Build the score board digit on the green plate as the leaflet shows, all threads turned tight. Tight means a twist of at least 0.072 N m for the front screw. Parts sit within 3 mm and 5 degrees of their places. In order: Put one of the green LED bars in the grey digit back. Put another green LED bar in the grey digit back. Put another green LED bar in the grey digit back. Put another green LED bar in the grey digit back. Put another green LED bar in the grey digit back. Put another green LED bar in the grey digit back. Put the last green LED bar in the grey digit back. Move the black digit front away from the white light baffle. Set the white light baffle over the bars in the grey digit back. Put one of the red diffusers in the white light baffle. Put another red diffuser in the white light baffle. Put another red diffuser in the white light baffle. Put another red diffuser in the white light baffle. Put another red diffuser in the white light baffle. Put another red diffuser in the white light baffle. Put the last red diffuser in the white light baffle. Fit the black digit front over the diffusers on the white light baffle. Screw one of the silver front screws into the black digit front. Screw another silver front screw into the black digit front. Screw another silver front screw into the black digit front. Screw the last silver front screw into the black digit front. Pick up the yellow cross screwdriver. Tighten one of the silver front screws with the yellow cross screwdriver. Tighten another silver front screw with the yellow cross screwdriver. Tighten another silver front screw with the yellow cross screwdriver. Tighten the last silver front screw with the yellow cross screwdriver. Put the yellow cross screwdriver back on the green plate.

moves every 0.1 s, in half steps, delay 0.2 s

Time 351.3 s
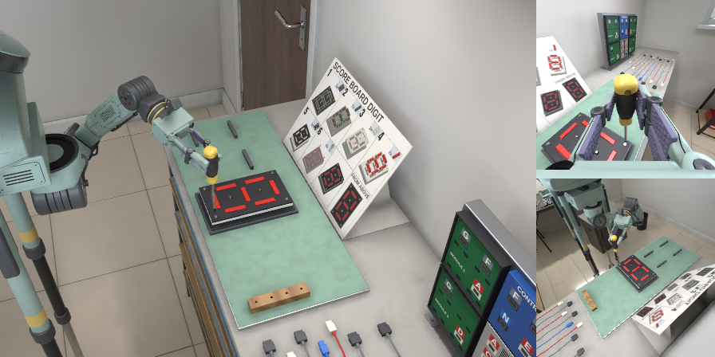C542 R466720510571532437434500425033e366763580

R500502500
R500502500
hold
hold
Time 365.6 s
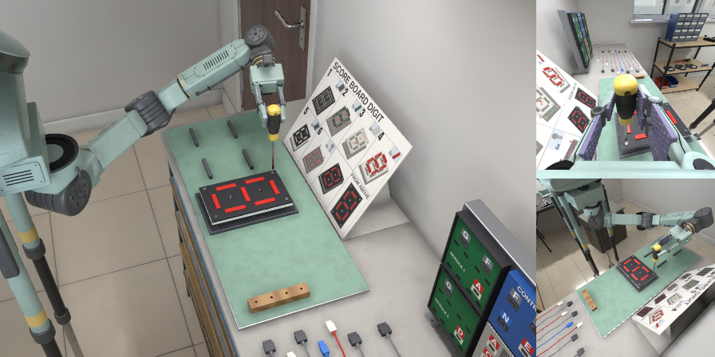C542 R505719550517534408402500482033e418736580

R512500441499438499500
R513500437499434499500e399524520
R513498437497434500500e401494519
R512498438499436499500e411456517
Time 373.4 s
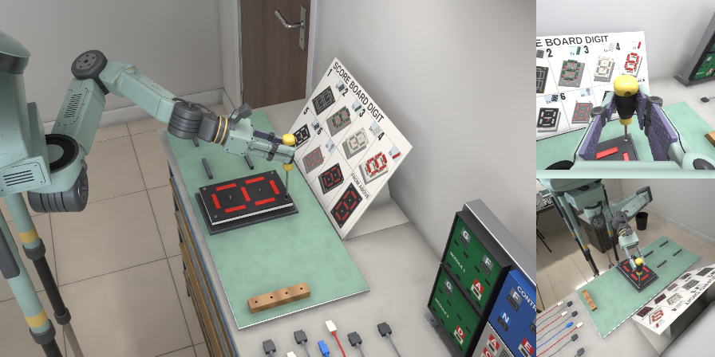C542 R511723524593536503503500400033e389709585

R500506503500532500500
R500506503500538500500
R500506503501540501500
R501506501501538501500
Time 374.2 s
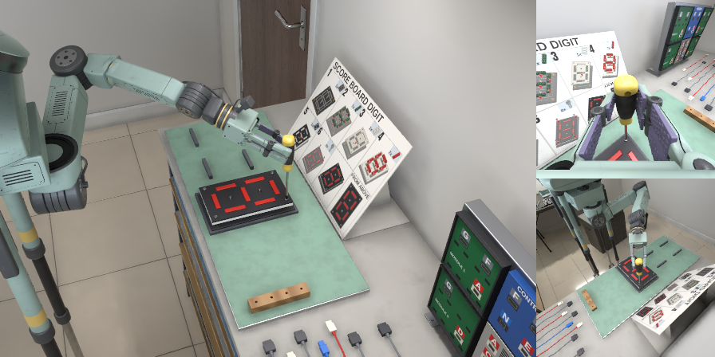C542 R511723526586536463461500408033e377709585

R500504500501518499500
hold
hold
R501504499501504499500
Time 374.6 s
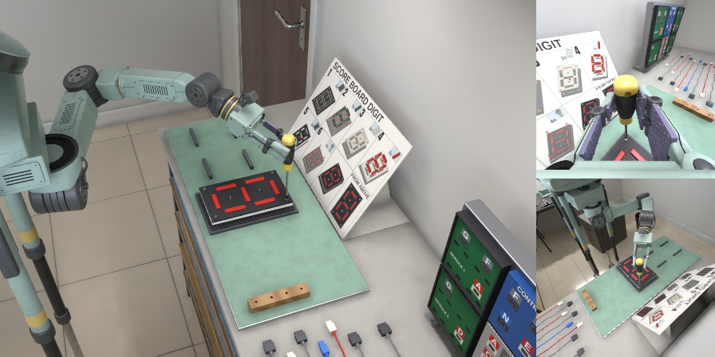C542 R511723526580536452449500414033e380721588

R503504500500516500500
R504504501500528500500
R504504501500536500500
R503504500501538499500
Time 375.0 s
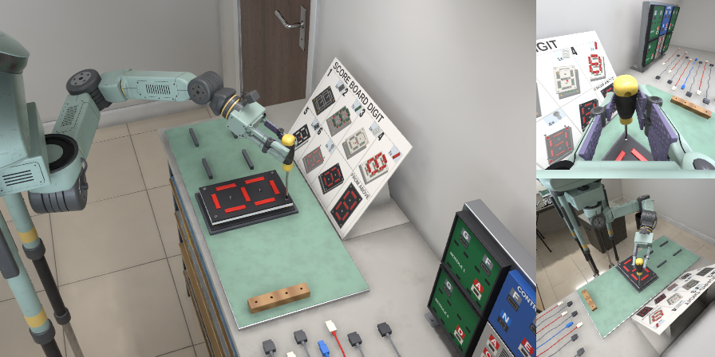C542 R512723526575536445441499419033e384728588

R503504500500538497500
R503504500500536497500
R501504499500524497500
R501504496501512499500
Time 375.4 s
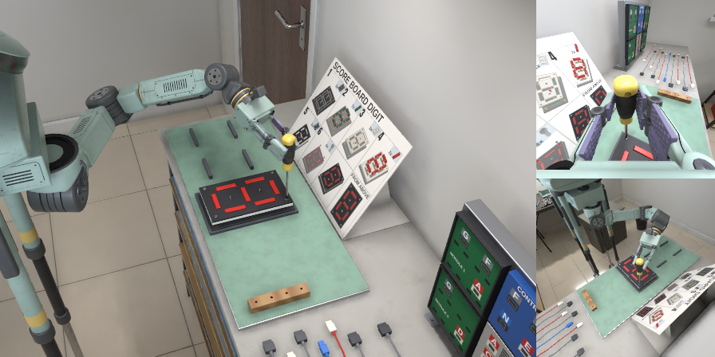C542 R512723527559536428423499436033e395738587

hold
hold
R500502497499494499500
R500500497499486499500
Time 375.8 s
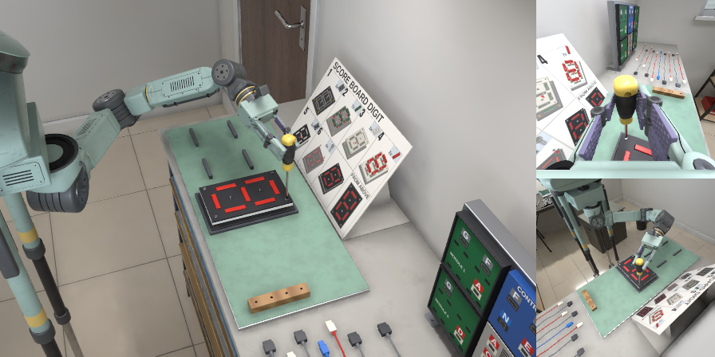C542 R512723527556536426420500439033e397739586

R500496497500486500500
R500488500500494500500
R500476500
R501470499501500501500
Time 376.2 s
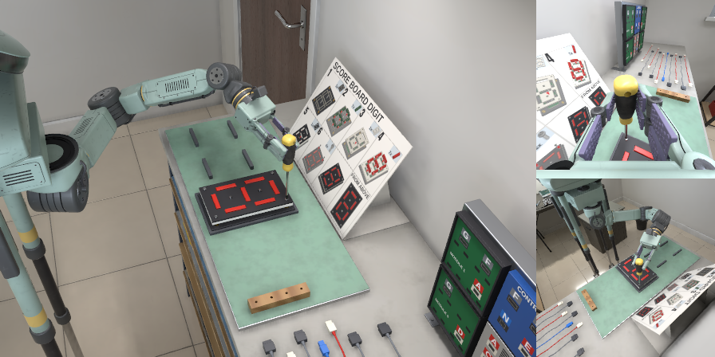C542 R512722526562536430425500433033e393737587

R510474485510500507500
R522482468520502514500
R536498442532502527500
R545512428541504536500
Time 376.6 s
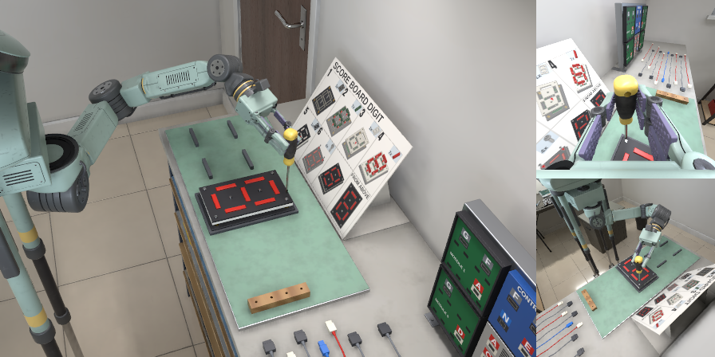C542 R514718523559544432425501434033e398727586

R545524417546506539500
R539532417548508537500
R531540420548510535500e616418409
R524548418548514535500e627464401
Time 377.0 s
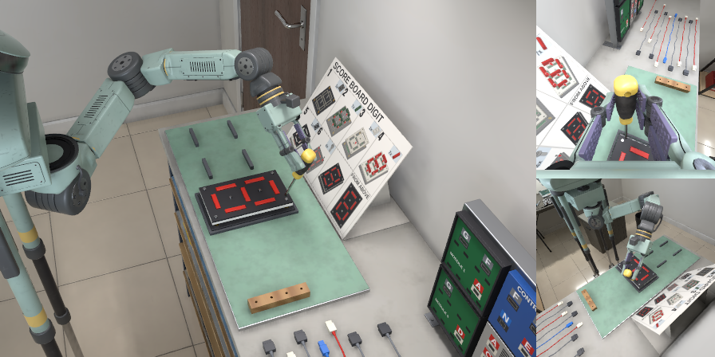C542 R523722507540576449422500438033e420700574

R515558415550516535500e629492394
R507566418552518533500e617506388
R492570421553520529500e600504385
R484574429551522526500e578500388
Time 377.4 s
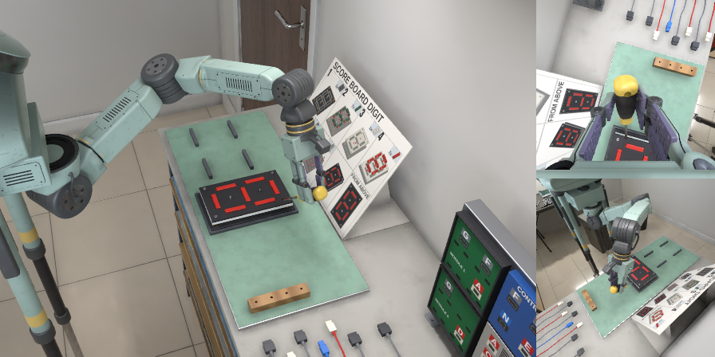C542 R527734490513597478415500448033e446696552

R477578436551524523500
R471584442549524522500
R472584454542520517500e539512414
R481580471531514512500e528516437
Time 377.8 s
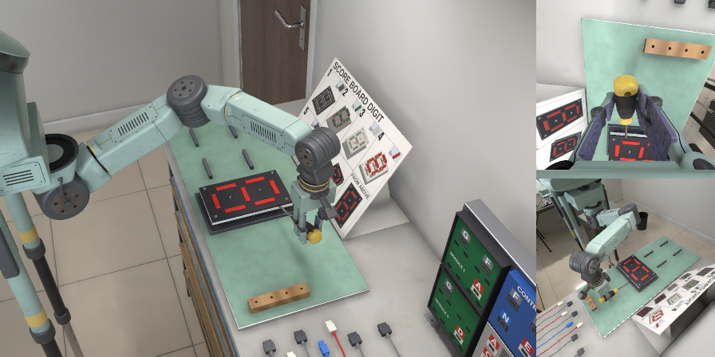C542 R522750476495599514407501463033e460697529

R489572486515508507500e519522468
R496562496
R500540500
R500524500
